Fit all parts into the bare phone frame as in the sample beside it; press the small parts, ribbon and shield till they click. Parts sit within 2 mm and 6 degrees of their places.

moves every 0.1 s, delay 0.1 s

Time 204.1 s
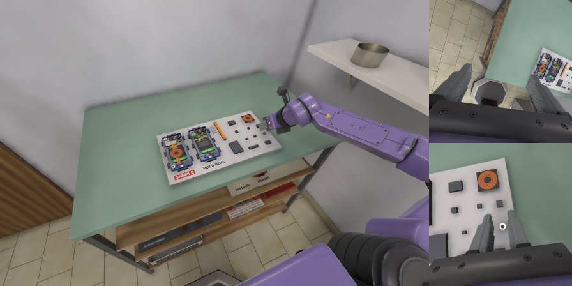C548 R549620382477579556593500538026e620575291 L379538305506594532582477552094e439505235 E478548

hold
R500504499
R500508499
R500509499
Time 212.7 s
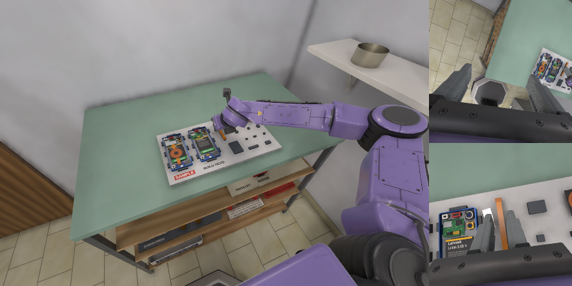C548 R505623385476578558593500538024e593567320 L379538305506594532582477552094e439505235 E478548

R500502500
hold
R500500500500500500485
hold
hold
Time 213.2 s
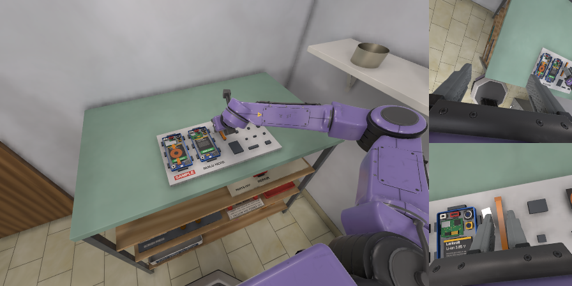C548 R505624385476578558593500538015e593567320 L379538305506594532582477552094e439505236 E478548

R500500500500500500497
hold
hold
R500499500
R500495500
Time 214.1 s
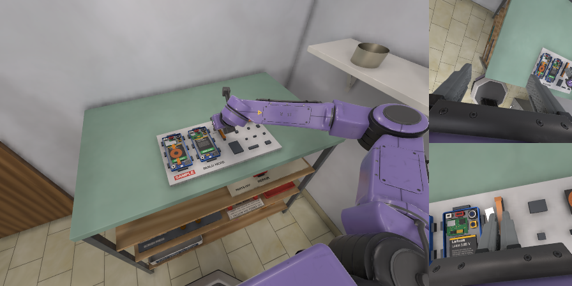C548 R503621383476578558593500538009e593566320 L379538305506594532582477552094e439505235 E478548

R469496462
R469501463
R475504469
R483506479
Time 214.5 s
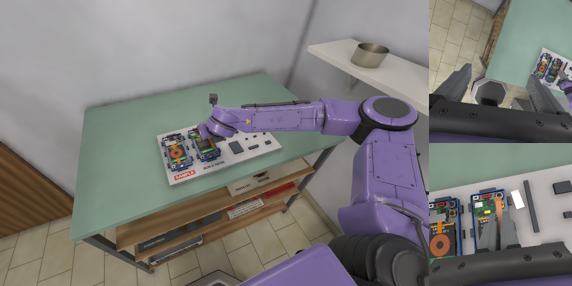C548 R492620370476578558593500538009e588563322 L379538305506594532582477552094e439505236 E478548

R490506487
R496504495
hold
R500501500
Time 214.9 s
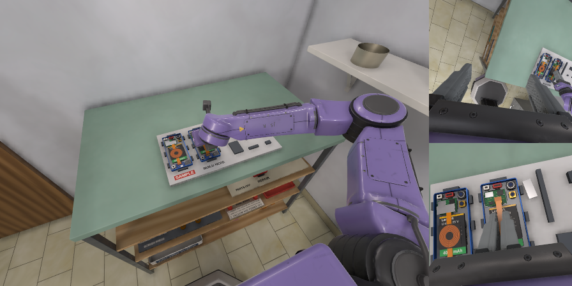C548 R489622365476578558593500538009e584563324 L379538305506594532582477552094e439505235 E478548

hold
hold
R500503500
R500505499
R500506499
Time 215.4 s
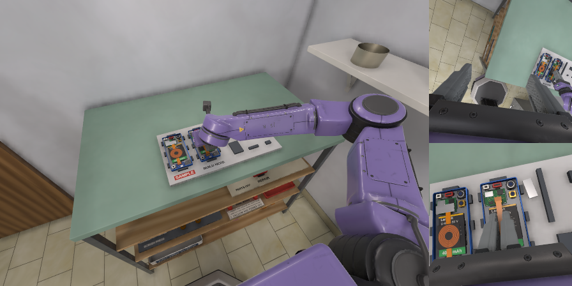C548 R489623365476578558593500538009e584564324 L379538305506594532582477552094e439505236 E478548

R500504500
hold
R500501500
hold
R500500500500499500505
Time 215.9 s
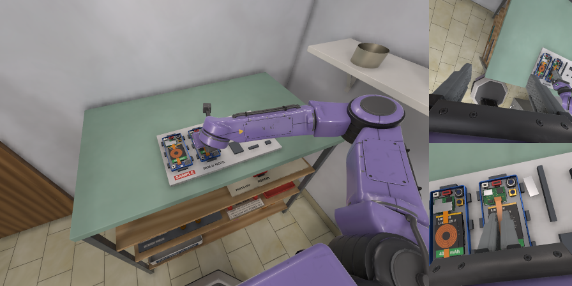C548 R489624365476578558593500538009e583564324 L379538305506594532582477552094e439505235 E478548

R500500500
R500500500500500500500
R500498500
R500496500
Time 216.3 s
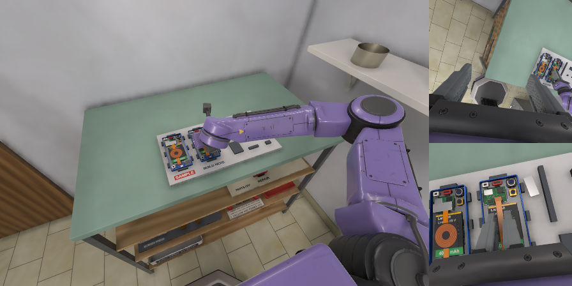C548 R489624365476578558592500539014e584564324 L379538305506594532582477552094e439505235 E478548

R500496500
hold
hold
R500500500500500500486
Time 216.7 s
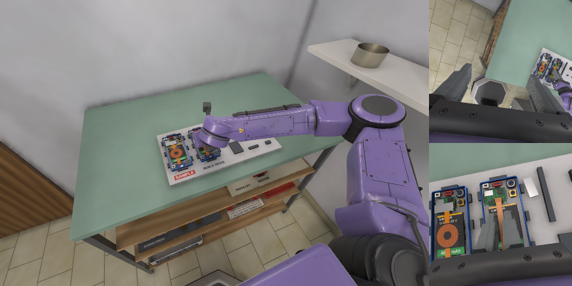C548 R489623365476578558592500538014e584564324 L379538305506594532582477552094e439505236 E478548

hold
hold
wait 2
R500502500
R500504500
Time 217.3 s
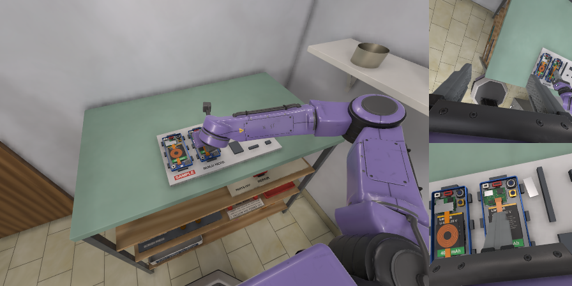C548 R489623365476578558592500538000e584564324 L379538305506594532582477552094e439505235 E478548

R500506500
R500506500
R500508500
R500509500
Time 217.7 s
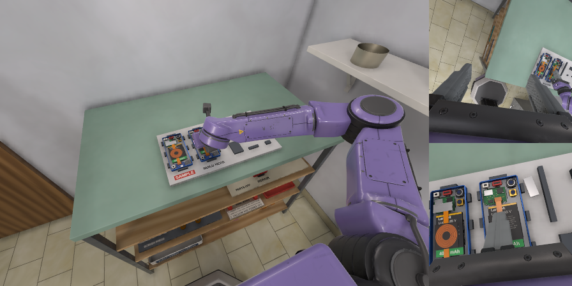C548 R489624366476578558592500538000e583564325 L379538305506594532582477552094e439505236 E478548

R500511500
R500513500
R500514500
hold
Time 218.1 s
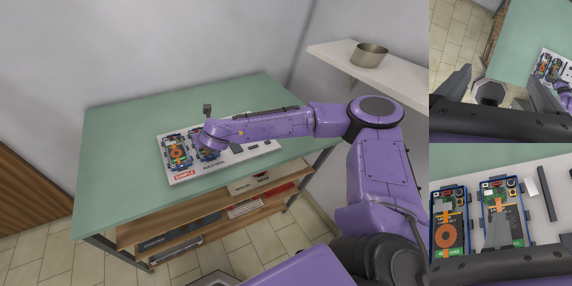C548 R488624366475577559592500538000e583565325 L379538305506594533582477552094e439505236 E478548

hold
R500505500
R500497500497499499500
R500494501498495499500
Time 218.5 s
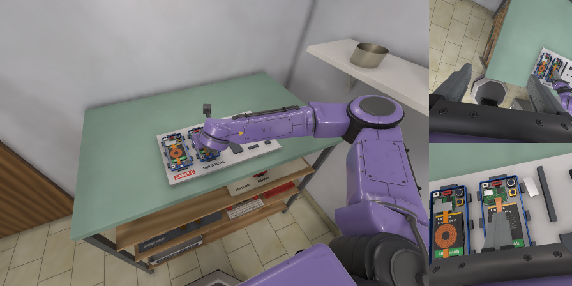C548 R489624365476578558592500538000e584564324 L379538305506594532582477552094e439505236 E478548

R500492503499491500500
R502493504500486500500
R502494506500482500540
R502496509500479500540
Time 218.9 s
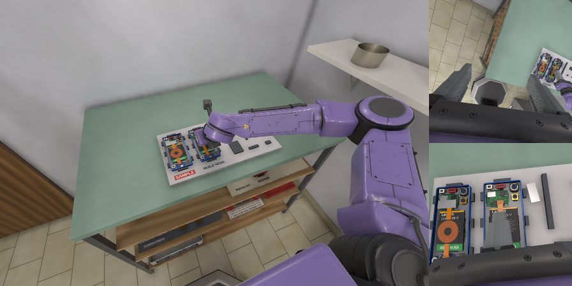C548 R489622367469578554586500550000e587564323 L379538305506594532582477552094e439505236 E478548

R503497510500478501538
R503498509500478501500
R503498509500478501500
R503499509501478500500
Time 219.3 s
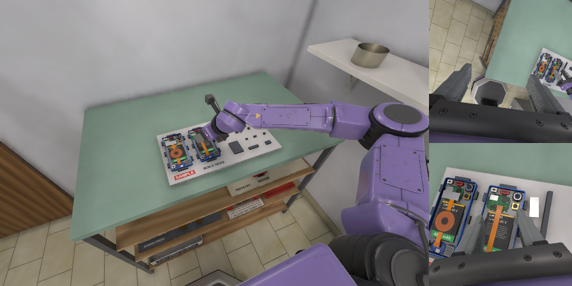C548 R490621370453578541566500575054e594566319 L379538305506594532582477552094e439505236 E478548

R503499509501478500500e506508497
R504499509500478500500
R504499509500479501500
R504499509500478501500
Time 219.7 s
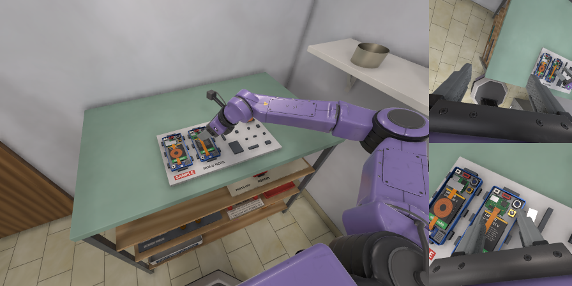C548 R491620374443578527542500591054e596568318 L379538305506594532582477552094e439505235 E478548

R503500508500478500500
R503500508500478500500
R503501508500478500500
R504500509500478501500
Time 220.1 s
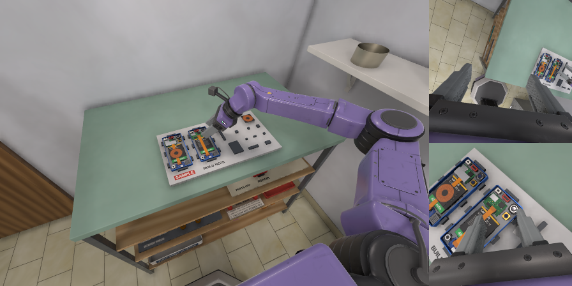C548 R493620377438578509515500599054e593570320 L379538305506594532582477552094e439505235 E478548

R504501509501478501500
R504501508501478501500
R505502508501478500500
R505502508500478500500
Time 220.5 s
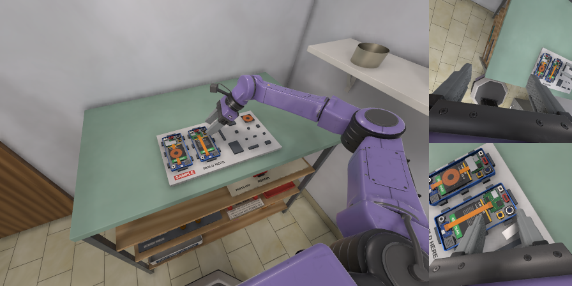C548 R494621380437577491486500599054e586571324 L379538305506594532582477552094e439505235 E478548

R504502508500478500500
R503503506500479500500
R503504504500479500500
R502504502500483500500
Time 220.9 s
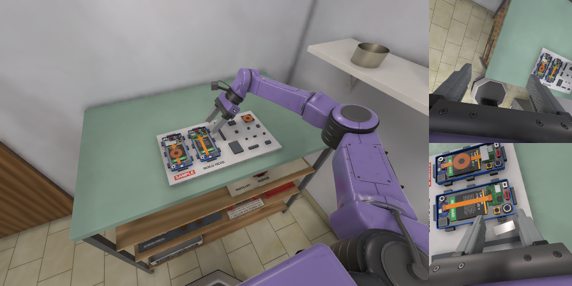C548 R496621383441577476462500593054e578572327 L379538305506594532582477552094e439505235 E478548

R501502501500487500500
R501501500
hold
hold
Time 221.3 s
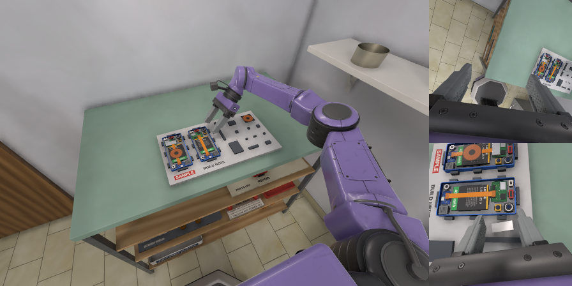C548 R496622383445577467449501586054e569572329 L379538305506594532582477552094e439505235 E478548

hold
hold
R500504500
R500508499501499500500
R500510499
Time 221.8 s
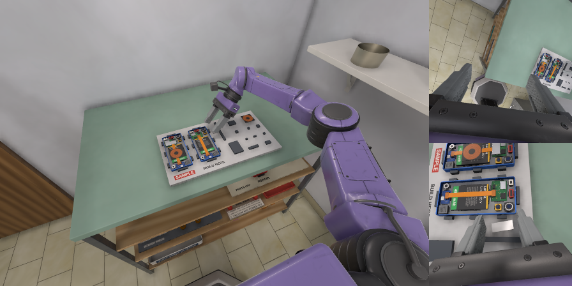C548 R496624383445577467449500586054e569573329 L379538305506594532582477552094e439505236 E478548

R500508500
hold
R500502500
hold
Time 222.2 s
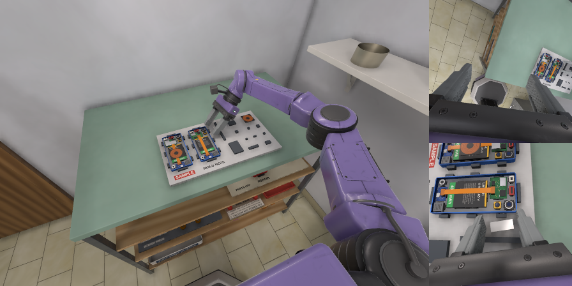C548 R496626383445577467448500586054e569573329 L379538305506594532582477552094e439505235 E478548

R500500500500500500484
R500500500
hold
hold
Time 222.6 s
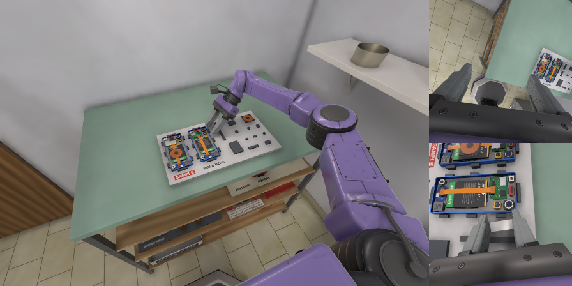C548 R496626383445577467448500586040e569573329 L379538305506594532582477552094e439505235 E478548

R500499500
R500494500
R500489500500501500497
R499489499500505500500
R498492499500509500500
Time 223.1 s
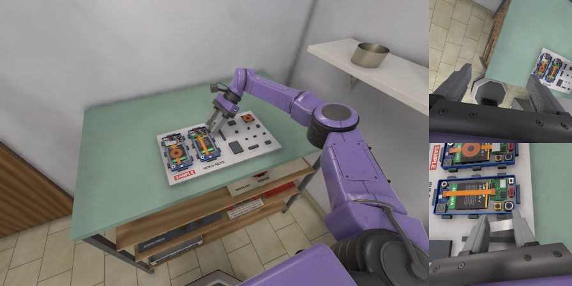C548 R496623383445577468450500587040e571572329 L379538305506594532582477552094e439505235 E478548

R495495498500515500500
R494496498500519500500
R493497498500521500500
R493497498500521500500
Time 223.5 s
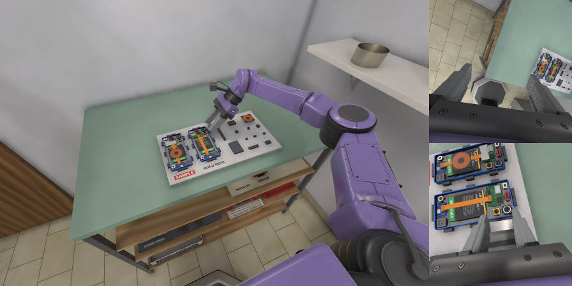C548 R494622382439577482471500596040e579572327 L379538305506594532582477552094e439505235 E478548

R492497497500522501500
R492497497500522501500
R492498497500522501500
R493499497500522500500
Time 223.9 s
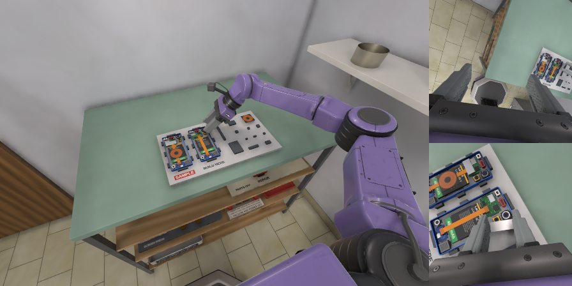C548 R491621381436577500499500600040e587571324 L379538305506594532582477552094e439505236 E478548

R493499497500522500500
R493498497499521500500
R493499497499521500500
R493499497500522500500
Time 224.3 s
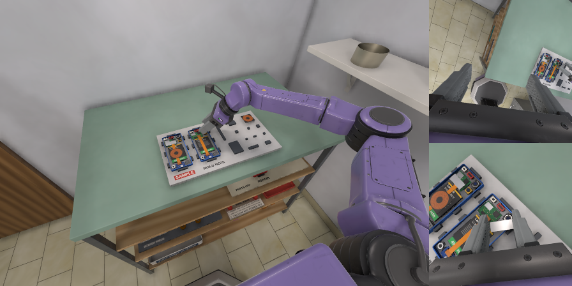C548 R488620380438577517527500596040e590569322 L379538305506594532582477552094e439505236 E478548

R493499496500522500500
R493499496500522500500
R493500497500522500500
R493500497500522501500
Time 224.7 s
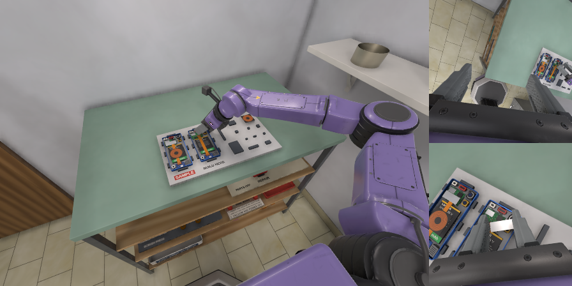C548 R486620379446577534553500585040e589565322 L379538305506594532582477552094e439505236 E478548

R494501497500522501500
R494500496500522500500e486496506
R494501497500522500500
R494501497500522500500
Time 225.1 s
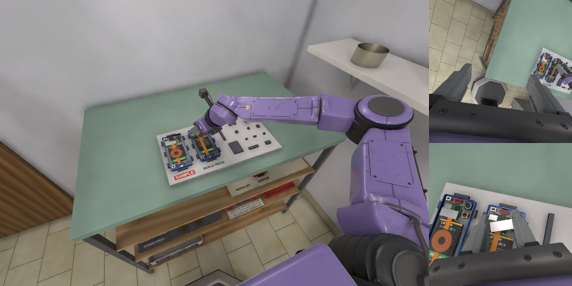C548 R483620378457577548575500566040e585563324 L379538305506594532582477552094e439505236 E478548

R496503498500522500500
R498502498500522500500
R499502499500518500500
R500501499500513500500
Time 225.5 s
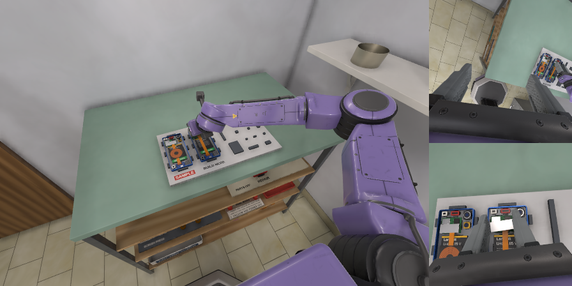C548 R482621377472577558590500544040e578561326 L379538305506594532582477552094e439505235 E478548

R500501500500507500500
hold
R500500500
hold
hold
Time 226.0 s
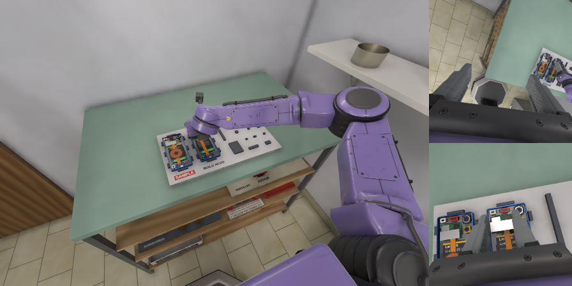C548 R482622377475577559592500538040e576561327 L379538305506594532582477552094e439505236 E478548

R500503500
R501505499
R501506499
R500504499
R500503500
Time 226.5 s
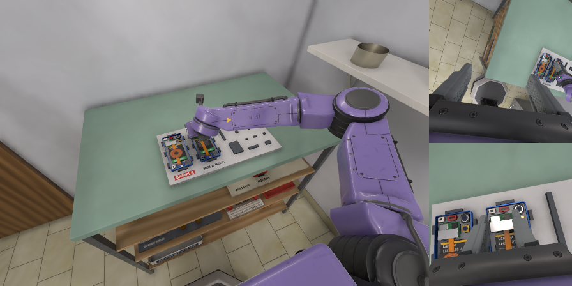C548 R482623377475577559592500538040e576561327 L379538305506594532582477552094e439505235 E478548

hold
hold
R500500500500500500504
hold
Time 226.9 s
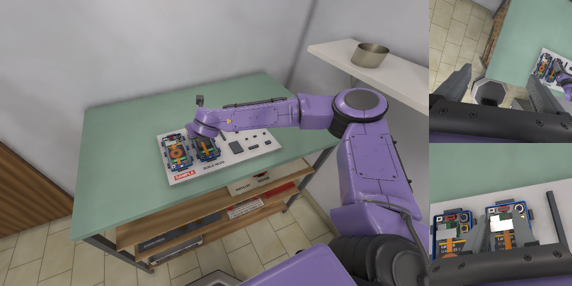C548 R482624377475577559592500538040e576562327 L379538305506594532582477552094e439505235 E478548

hold
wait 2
R500498500
R500496500
hold
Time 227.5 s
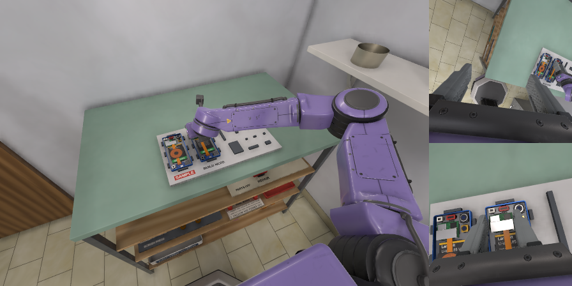C548 R482623377475577559592500538044e576561327 L379538305506594532582477552094e439505235 E478548

hold
hold
R500500501500500500460
R500500501500500500460
R499500500500500500460
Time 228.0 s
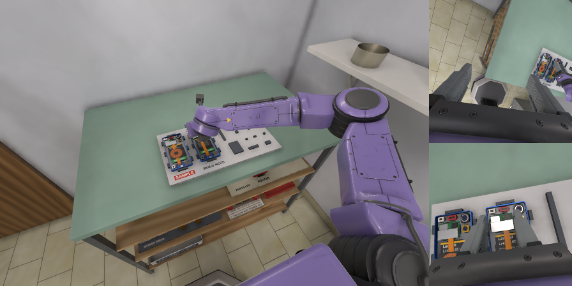C548 R482623377475577559592500538026e576561327 L379538305506594532582477552094e439505236 E478548

hold
hold
hold
R501501500
R501503500
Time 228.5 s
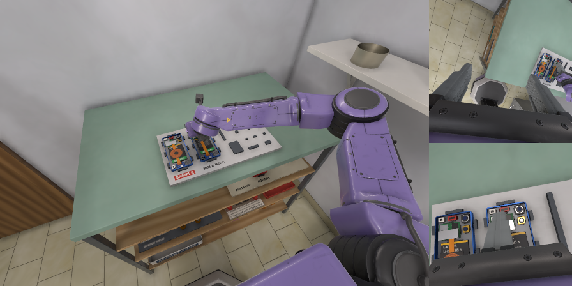C548 R482623377475577559592500538000e575561327 L379538305506594532582477552094e439505236 E478548

R500505500
R500505500
R500506500
R500509500
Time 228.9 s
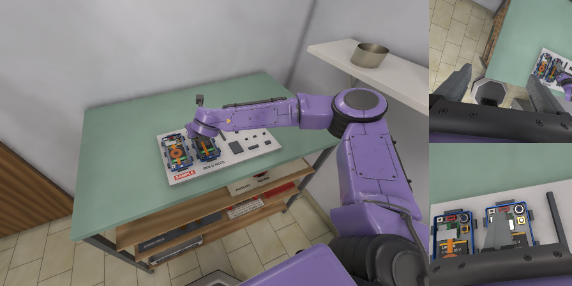C548 R482624377475576560592500538000e575562327 L379538305506594532582477552094e439505236 E478548

R500511500
R500513500
R500515500
R500517500
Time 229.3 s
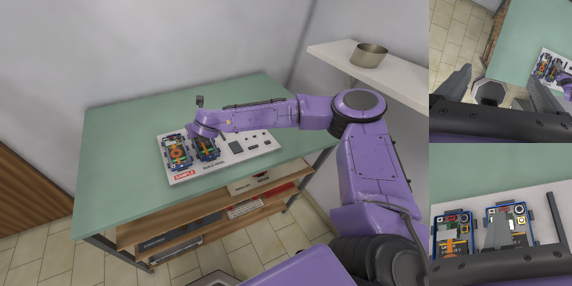C548 R482624378475575561592500538000e575562328 L379538305506594533582477552094e439505236 E478548

R500518500
hold
hold
R501519500
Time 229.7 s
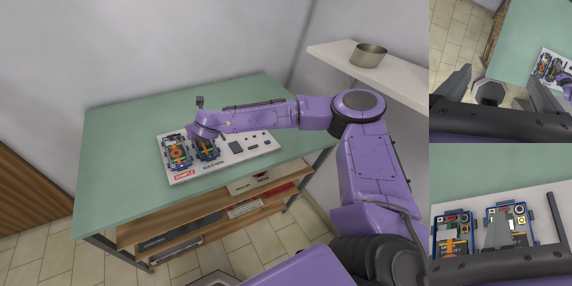C548 R482624378474575562592500538000e575562328 L379538305506594533582477552094e439505237 E478548

R500519500
hold
hold
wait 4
R500508500
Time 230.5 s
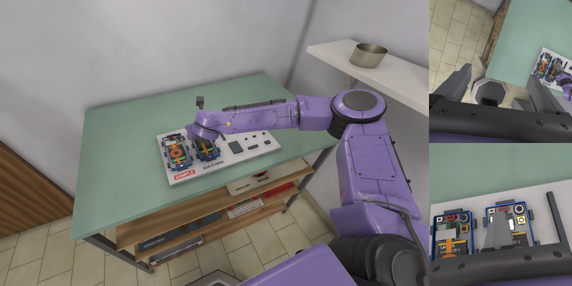C548 R482624378475574562592500538000e575562328 L379538305506594533582477552094e439505237 E478548

R502497501
R509490505
R520485511
R535485517
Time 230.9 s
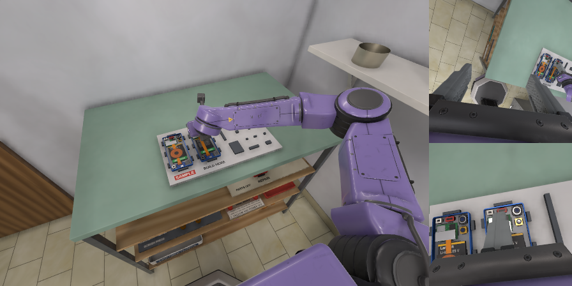C548 R484622378476577559592500538000e577561326 L379538305506594532582477552094e440505235 E478548

R546490522500500500540
R553494526500500500540
R555497528499500500540
R555498528499500500520
